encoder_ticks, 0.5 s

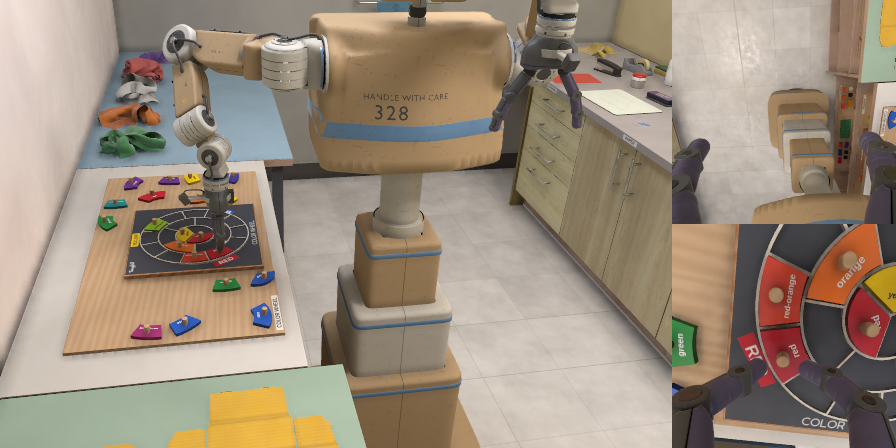R joints 90 140 -144 135 -46 -36 -116, -30 -443 66, -2 -2 -100, -99 -14 2, 27, tips 0 -23 145, 0 20 146. L joints 157 -8 -146 75 -37 78 -92, 394 109 508, 0 0 -100, 0 -100 0, 126, tips 0 75 146, 0 -74 147. Torso joints 557. Base. Camera 1381 -420 897, -86 16 -49, 17 98 3
3069,3636,414,3588,1521,1635,723,27,0,-23,145,0,20,146,3830,1957,392,2902,1629,2940,1005,126,0,75,146,0,-74,147,557,0,0,2048

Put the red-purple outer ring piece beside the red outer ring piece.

3030,3483,544,3528,1519,1773,1096,28,0,-22,146,0,23,146,3831,1957,392,2903,1628,2940,1004,126,0,75,146,0,-74,147,557,0,0,2048
